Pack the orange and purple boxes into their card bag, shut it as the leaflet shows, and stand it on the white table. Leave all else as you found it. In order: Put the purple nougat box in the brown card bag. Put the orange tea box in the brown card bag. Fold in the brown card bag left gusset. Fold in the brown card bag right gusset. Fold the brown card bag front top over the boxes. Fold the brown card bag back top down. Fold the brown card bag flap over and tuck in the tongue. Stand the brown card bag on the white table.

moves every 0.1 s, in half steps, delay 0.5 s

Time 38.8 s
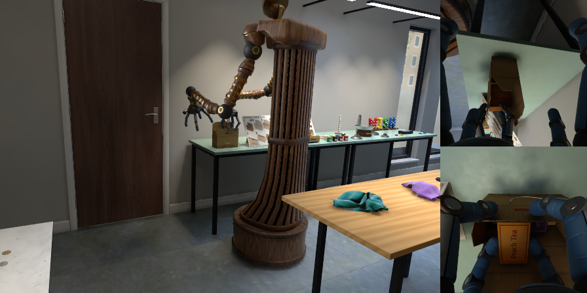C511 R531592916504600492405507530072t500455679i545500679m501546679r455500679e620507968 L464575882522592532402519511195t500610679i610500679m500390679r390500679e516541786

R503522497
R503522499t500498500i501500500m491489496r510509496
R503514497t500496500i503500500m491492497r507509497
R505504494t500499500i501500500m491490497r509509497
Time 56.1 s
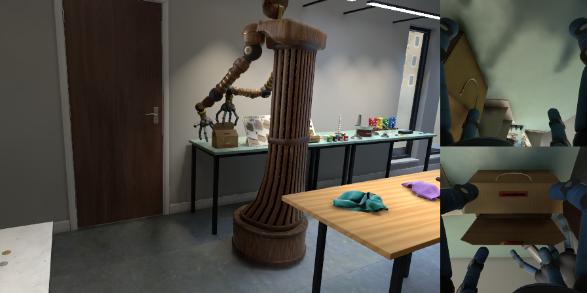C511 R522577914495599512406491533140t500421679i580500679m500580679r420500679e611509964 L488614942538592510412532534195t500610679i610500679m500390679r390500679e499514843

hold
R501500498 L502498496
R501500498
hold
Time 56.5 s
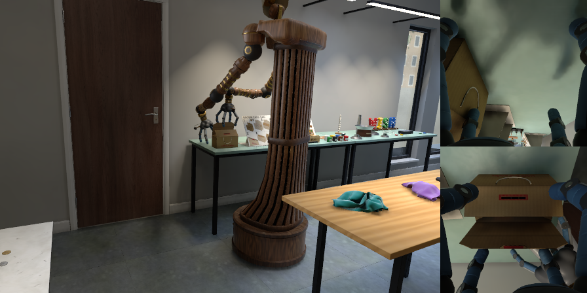C511 R522578913496599510406493533140t500421679i580500679m500580679r420500679e612510964 L488616941537592510411531534195t500610679i610500679m500390679r390500679e500516843

hold
R502500495498500499500 L502496496
R508500488496498498500 L501496494500498500500
R518506466491498496500
R528512444484500493500e505518485
R527518440480500491500e506522481
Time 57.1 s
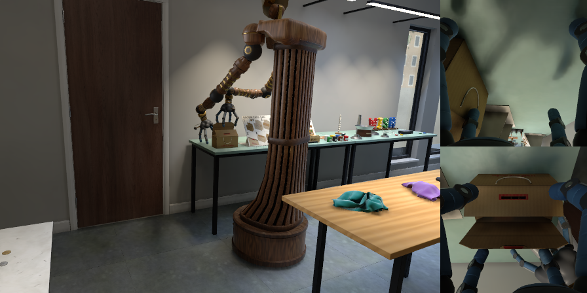C511 R522578914496599510406493533140t500421679i580500679m500580679r420500679e612510964 L488616941537592510411531534195t500610679i610500679m500390679r390500679e500516842

R522522451480500491500e508522482
R516518465478500490500e509518484
R510512478478500490500
R506512487480500491500m501499500
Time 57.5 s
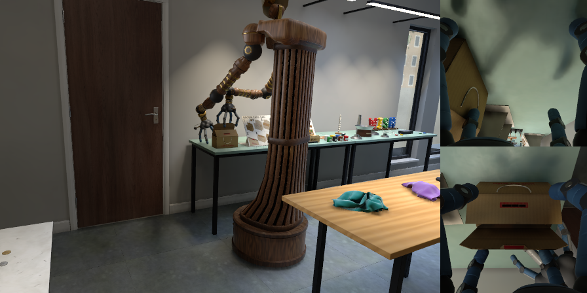C511 R525579909498600504405497533140t500421679i580500679m499580679r420500679e613511963 L488616941536592511411531533195t500610679i610500679m500390679r390500679e500516842

R506518487480500491500
R508528482487500494500r501500500
R511534476495500498500
R508532482
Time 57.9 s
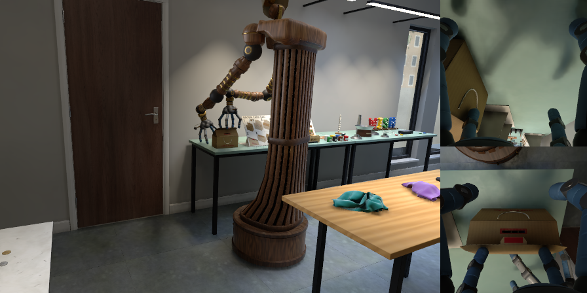C511 R529583899505599489406509532140t500421679i580500679m499580679r419500679e615516959 L488616941537592511411531533195t500610679i610500679m500390679r390500679e500516842

R504522495
R499510506
R496500509m499500500
R497498507 Lm501499500
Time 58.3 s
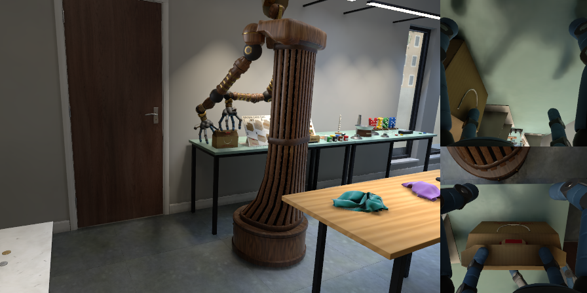C511 R531588896511597479406517531140t500421679i580500679m500580679r420500679e616518957 L488616941537592511411531533195t500610679i610500679m500390679r390500679e500516842

Rr498501500
hold
R501498498m498501500
Rr497501500 Lm501499500
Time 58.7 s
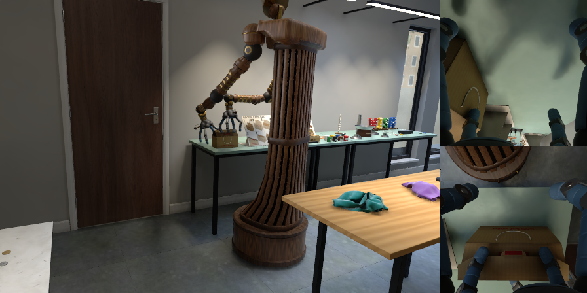C511 R531592895511597478406517531139t500421679i580500679m501579679r422499679e617520955 L488616941536592511411531533195t500610679i610500679m499391679r390500679e500516842

hold
Lm502499500
Rr497501500 L502496495
Lm502499499
Rm499502500
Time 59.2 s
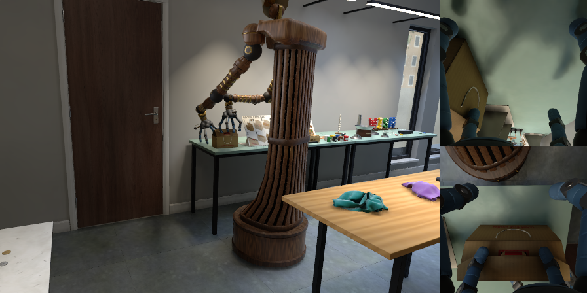C511 R531591896511597478406517531139t500421679i580500679m500579679r421499679e617520955 L488616941537592511411531533195t500610679i610500679m499391679r390500679e500516842

Rr497501500
hold
Lm502497499
R500498500m500501500
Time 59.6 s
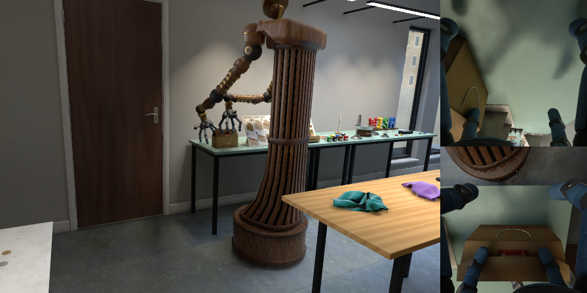C511 R531591896511597478406517531139t500421679i580500679m500579679r421500679e617520955 L488616941536592511411531533195t500610679i610500679m500391680r390500679e500516841

R499500502r498501500
R499502502
R499504502498500499500 Lm502496498
R500506500495500498500 L502498496
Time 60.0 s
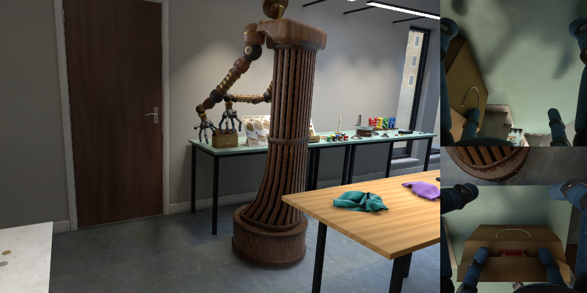C511 R531591896511597478406517531140t500421679i580500679m499580679r420500679e617520956 L488616941536592511411531533195t500610679i610500679m500392679r390500679e500516841

R500508500491500496500m501501500
R499506502485500493500 Lm503496498
R498502504482500492500m501500500
R498498505482500492500
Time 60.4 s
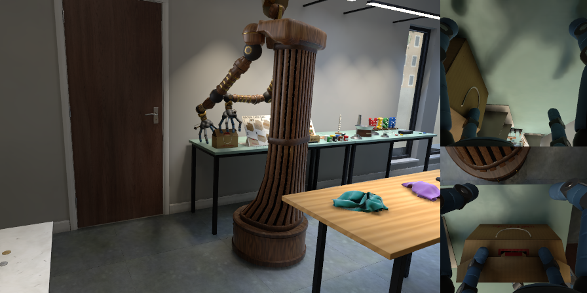C511 R530592897511597478406517531140t500421679i580500679m499580679r420500679e617520956 L488616941536592511411531533195t500610679i610500679m500391679r390500679e500516841

R498498505485500493500 Lm502496499
Rm499500500r498501499
R502498496498500499500t500497500i503500500m498503500r495501499 L488480497m502495499
R507488485m498504500r494502499e494496504 L458438496
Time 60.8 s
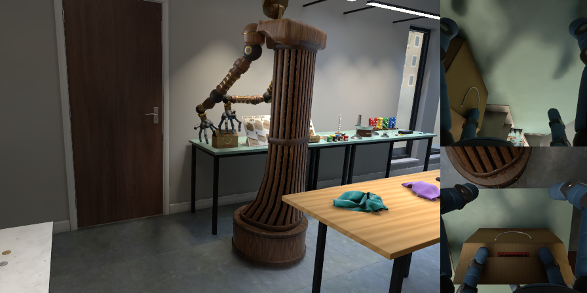C511 R530593897515594470407524529140t500421679i580500679m500580679r420500679e617520955 L488616941536593511411531533195t500610679i610500679m500391679r390500679e500516841

R510476478504500502500t500496501i504500500m498506500r492502500 L423408485499494502500m501497499e449470481
R511466476516500507500t500496500i504500500m500504500r496500500 L398410453498480504500m498502500
R509462480527500512500r499499501 L385422425498470505500m498503501
R507464485533500515500t500496500i504500500m501503500r499499500 L381430410497466507500m498503501
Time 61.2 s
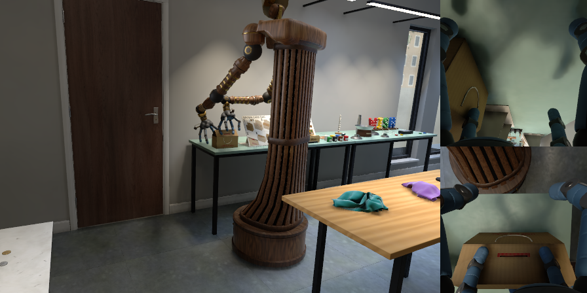C511 R530592898518591462408530527139t500421679i580500679m501580679r421499679e617521954 L488616941536592511411531533195t500610679i610500679m500391679r390500679e500516841

R502472501529500518500 L388436403496464509500
R491484529521502525500t500495500i505500500m500505500r496500500 L406442393497464507500
R485496557514502531500t500497500i503500500m500503500r497500500e549482527 L429450386498460505500
R480506572509502533500t500495500i506500500m500506500r494500500e564484527 L461464383502452505500
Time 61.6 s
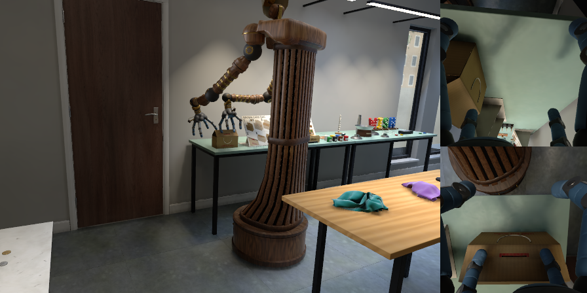C511 R532587895515594469407524529150t500416679i584500679m499585679r413501679e617520956 L470599935533594513407529523195t500610679i610500679m501388678r390500679e492514834

R478512576507502534500t500499500i502500500m500502500r498500500e570490519 L487476384506446505500
R478514576506504531500t500495500i506500500m500506500r494500500e569494512 L504484385509444504500
R478514571506504529500t500500499i500500499m500500499r500499500e564494505 L512486387508446502500
R484512550503502521500t500495500i505500500m500505500r495500500 L520490395508452502500
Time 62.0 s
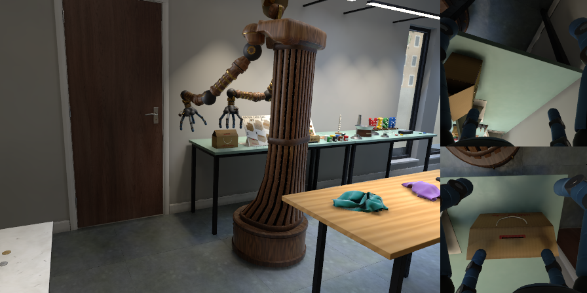C511 R530583898498599489406502533158t500411679i588500679m500589679r411500679e619517959 L447585914523595520403524497195t500610679i610500679m500390679r390500679e487519813

Rt500495500i505500500m500505500r495500500 L524494403505456502500
R500500500501500503500t500499500i501500500m500501500r499500500 L528496410505456502500
Rt500497500i503500500m500503500r497500500 L528496414505458502500
Rt500496500i504500500m500504500r496500500 L533496418505458502500
